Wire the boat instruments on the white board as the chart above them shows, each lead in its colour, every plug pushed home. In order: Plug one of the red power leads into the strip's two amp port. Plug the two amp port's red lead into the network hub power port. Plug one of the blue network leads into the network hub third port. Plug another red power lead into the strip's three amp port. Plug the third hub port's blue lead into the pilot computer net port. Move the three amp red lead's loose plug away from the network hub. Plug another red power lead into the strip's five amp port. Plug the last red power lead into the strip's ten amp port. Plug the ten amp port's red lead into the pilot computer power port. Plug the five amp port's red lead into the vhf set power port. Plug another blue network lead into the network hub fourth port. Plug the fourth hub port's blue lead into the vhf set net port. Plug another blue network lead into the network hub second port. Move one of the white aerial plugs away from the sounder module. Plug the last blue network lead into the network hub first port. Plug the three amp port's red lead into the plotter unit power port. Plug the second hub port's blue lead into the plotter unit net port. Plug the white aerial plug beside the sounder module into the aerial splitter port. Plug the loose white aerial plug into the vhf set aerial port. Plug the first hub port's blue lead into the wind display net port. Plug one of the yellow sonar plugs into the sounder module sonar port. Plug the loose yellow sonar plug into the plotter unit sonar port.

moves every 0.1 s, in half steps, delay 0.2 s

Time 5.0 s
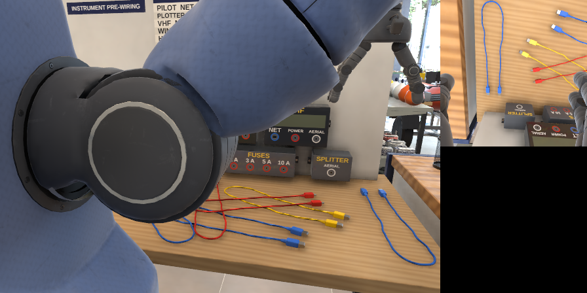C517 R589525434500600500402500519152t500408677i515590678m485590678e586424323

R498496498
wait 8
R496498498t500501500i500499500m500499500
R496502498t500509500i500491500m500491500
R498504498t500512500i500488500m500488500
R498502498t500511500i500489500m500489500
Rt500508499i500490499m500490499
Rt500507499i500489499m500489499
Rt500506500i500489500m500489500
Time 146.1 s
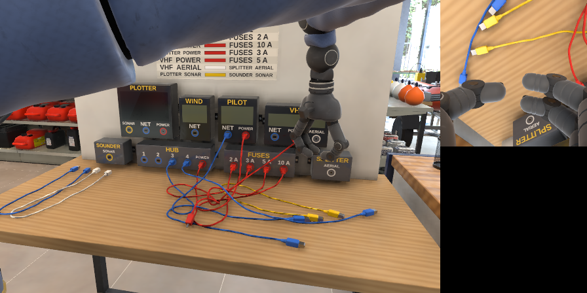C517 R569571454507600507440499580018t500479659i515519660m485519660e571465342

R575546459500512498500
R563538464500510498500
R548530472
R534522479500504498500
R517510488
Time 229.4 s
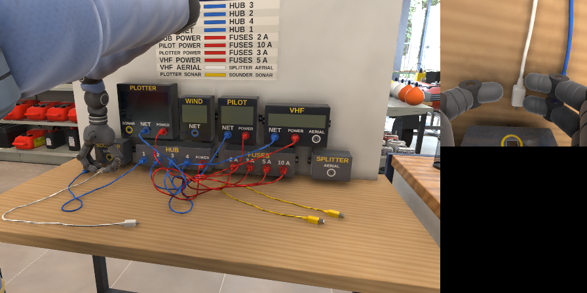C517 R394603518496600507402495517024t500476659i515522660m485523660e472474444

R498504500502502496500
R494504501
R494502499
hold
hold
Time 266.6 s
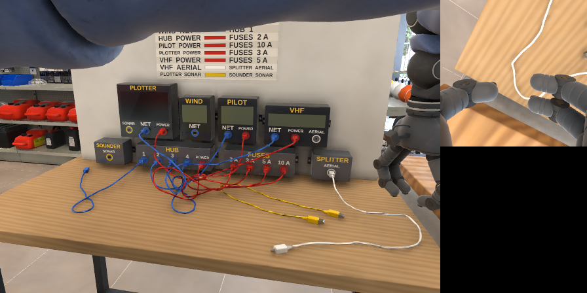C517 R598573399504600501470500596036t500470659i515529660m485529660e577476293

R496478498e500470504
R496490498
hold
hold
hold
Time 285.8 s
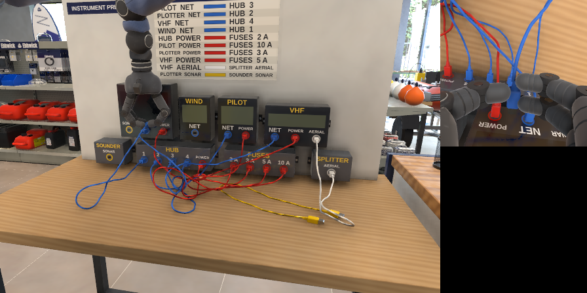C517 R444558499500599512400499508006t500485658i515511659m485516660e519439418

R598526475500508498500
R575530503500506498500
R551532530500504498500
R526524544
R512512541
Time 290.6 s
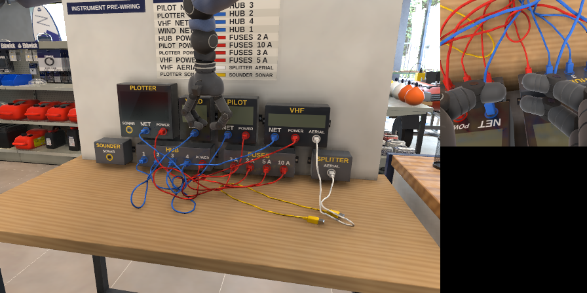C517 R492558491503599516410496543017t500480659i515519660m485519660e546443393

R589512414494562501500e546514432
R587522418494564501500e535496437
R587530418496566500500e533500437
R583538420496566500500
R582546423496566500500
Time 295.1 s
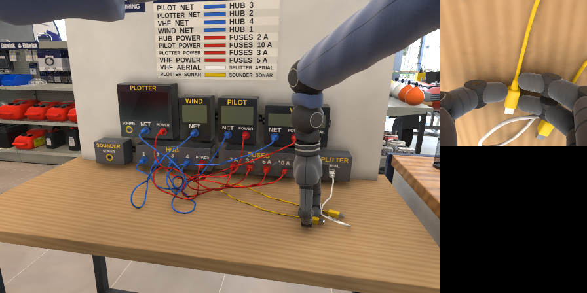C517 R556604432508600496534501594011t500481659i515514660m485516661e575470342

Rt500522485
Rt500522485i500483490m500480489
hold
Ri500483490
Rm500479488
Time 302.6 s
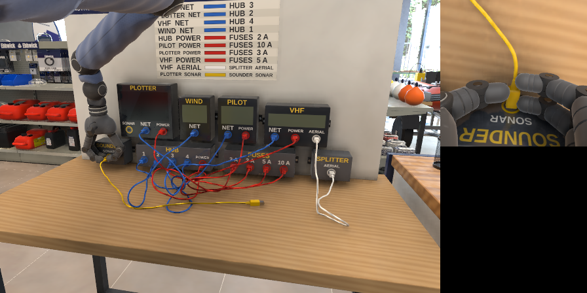C517 R395596527501599511401499515007t500484658i515511658m485515660e465465448

R498494498t500496500i500508502m500504500
R495476494t500495501i500509503m500504500
R495456486i500507502m500503500
R502434478500504500500t500498500i500502501e515458491
R515422469498510498500t500500499
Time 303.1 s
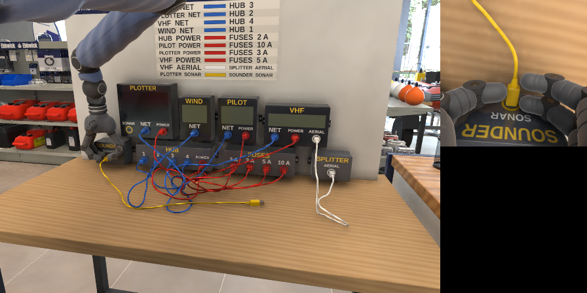C517 R394593526500599512401499515016t500480659i515518660m485519660e466464447

R533408467498516498500t500501500i500499500m500499500
R549404464498518500500m500499500
R565408460498522500500e567446468
R576416455498526500500e571448464
R588434450498528498500e581462459
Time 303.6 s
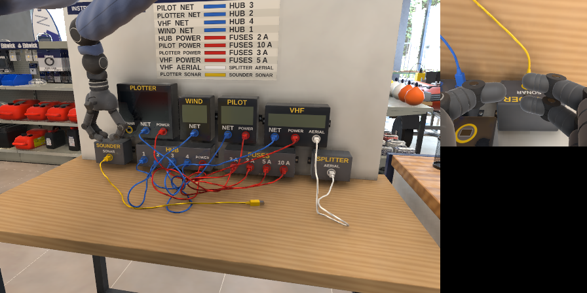C517 R403571518502599512404499527017t500480659i515519661m485519660e477450442

R596454447498528498500e586478456
R602472445498530498500e582478455
R605486443496532500500e574462449
R605494441496534500500e576472447
R605498441498534498500e584494446
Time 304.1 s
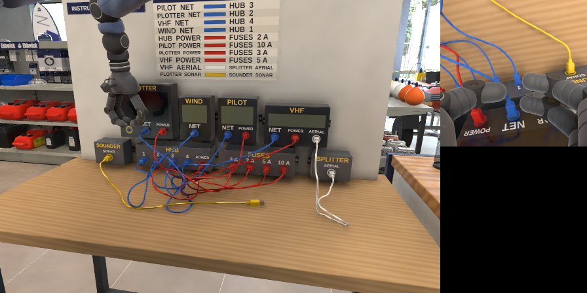C517 R428558505505599511414499551017t500480659i515519661m485519660e499438430

R605500443498534498500e584506446
R607498442498534500500e581508443
R605500443498534500500e579510441
R603504443498534498500e577514439
R603508443498534498500e573518439
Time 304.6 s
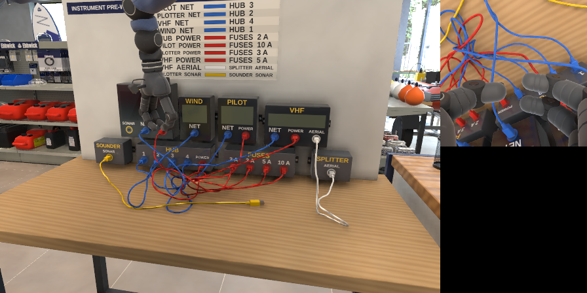C517 R457558489507599508434499575017t500480659i515519661m485519660e521435414

R604514445498534500500e573522435
R604520445498532500500e570526434
R602526445498530498500e566530434
R600530445498528498500e560528434
R598532445498528500500e558530433
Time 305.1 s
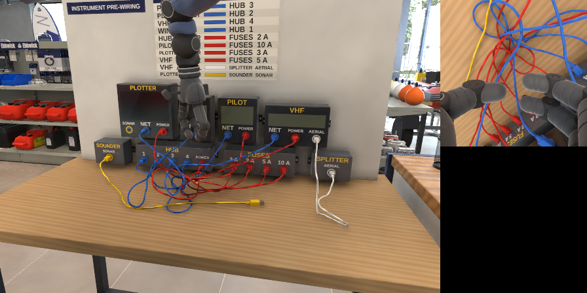C517 R485563474509600504459500591017t500480659i515519661m485519660e542438395

R596534447498524500500e554532433
R590536450500520498500
R577534457500516498500
R561534464500514498500
R544530474500510498500
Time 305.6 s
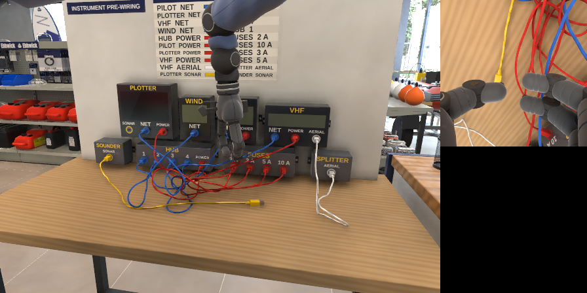C517 R511573460509600501481501598017t500480659i515519661m485519660e557446377

R530526479500506500500
R515512489e507510489
hold
R498496500500500498500
hold
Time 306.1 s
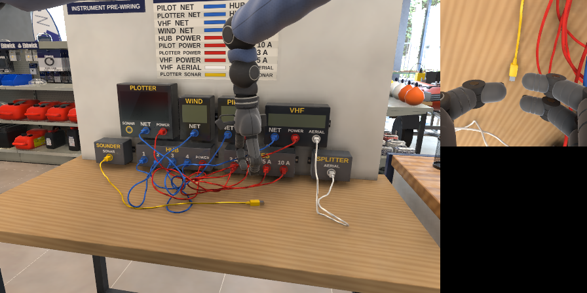C517 R521579455509600500487501599017t500480659i515519661m485519660e563452368

R498500498t500496500i500504500m500504500
R498518498
R498542498
R500566500
R502576500500498500500e501540514
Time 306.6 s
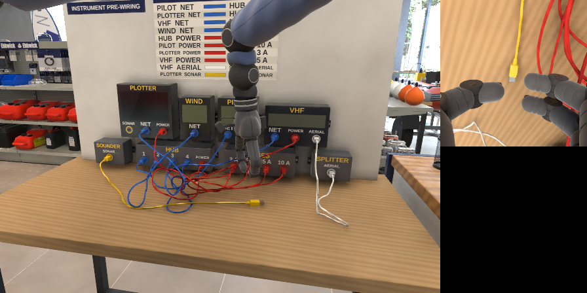C517 R521582455510600500487501599023t500476659i515522661m485522660e563452369

R500572498e499534514
R498560498e503548510
R498544498e506552503
R498528496e509542493
R498512498
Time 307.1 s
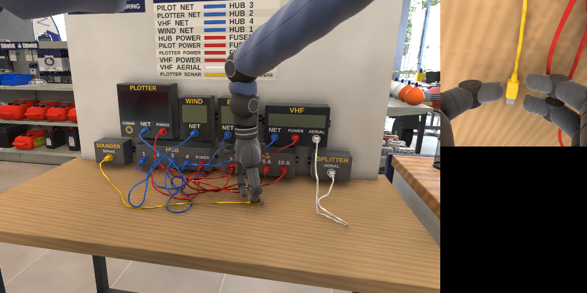C517 R521601455510600499486502599024t500476659i515523661m485523660e562462374

hold
hold
hold
hold
hold
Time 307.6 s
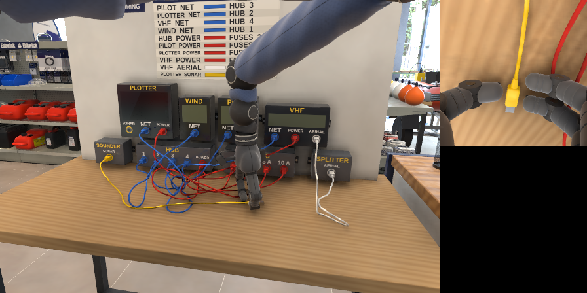C517 R521604455510600500486501599024t500476659i515523661m485523660e563467374

R498496498
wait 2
R496498498t500507500i500494500m500495500
R496500498
Rm500495500
Rt500504500i500494500m500495500
Ri500494500m500495500
Rt500497499i500494499m500500499
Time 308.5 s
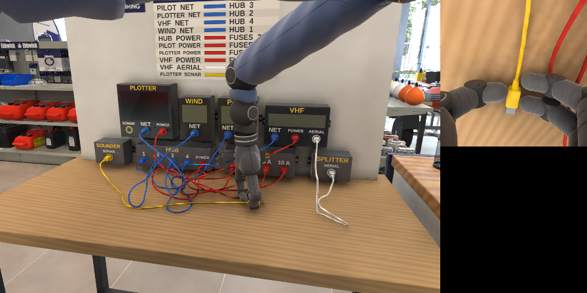C517 R521604455510600500486501599013t500482659i515518661m485518660e563468374

Rt500499499i500499499m500499499
Rt500509495i500492496m500492496
Rt500519490i500486492m500485493
Rt500523485i500481489m500480489
Rt500522485i500482489m500480489
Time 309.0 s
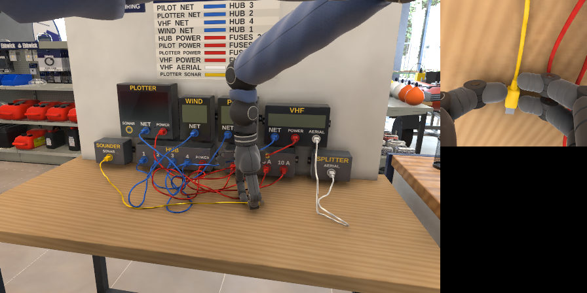C517 R521604455510600500486501599010t500482658i515513660m485516660e563468374

Rt500522485i500482489
Rt500523484
Rm500479489
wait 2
R498484498
R498464498
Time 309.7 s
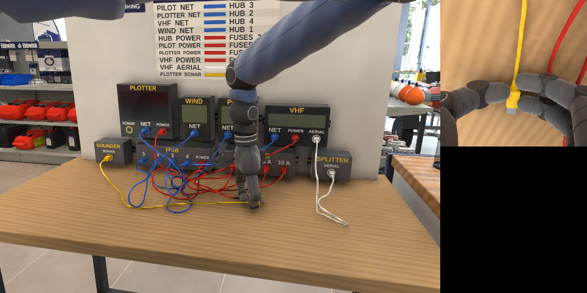C517 R521604455510600500486501599006t500484659i515511659m485515660e563468374

R496438498500496500500
R496416498500490500500e506460477
R494398499500484500500e502452480
R490384501500480500500e500448480
R471386511500476500500e492446495
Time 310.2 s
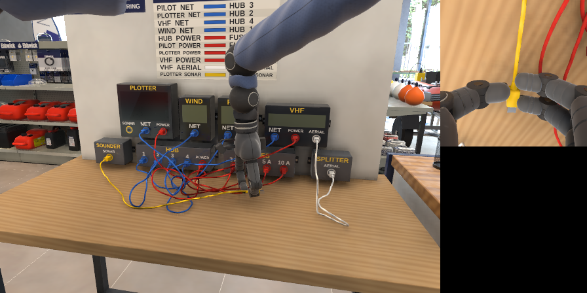C517 R521593455510600501483501599006t500484659i515511660m485515660e564462370

R444396523500472500500
R417424535498470498500e457436554
R397452543498468498500e441436578
R386474548498466498500e439456584
R384486548500464500500e441478582
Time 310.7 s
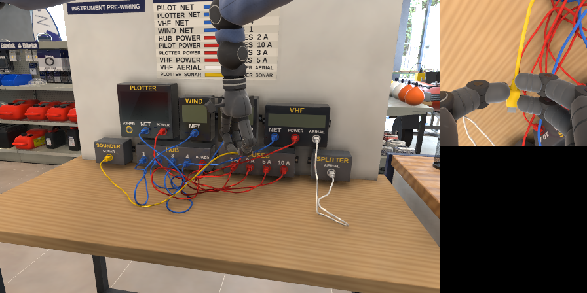C517 R511567460509600504461500592006t500484659i515511660m485515660e560446372

R386492546500464500500e443488577
R386492546502464502500e438492576
R384492548502462502500e436494574
R384490548502462500500e432496574
R384492548500464500500e428496573
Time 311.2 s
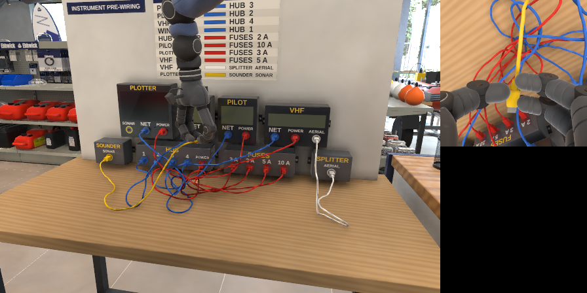C517 R481563473509599506433501575006t500484659i515511660m485515660e542438394

R384492546500464502500e428496567
R386490548502464502500e425496563
R386490548502466502500e421498561
R386492548502468500500e417500560
R386492548502470500500e413504558
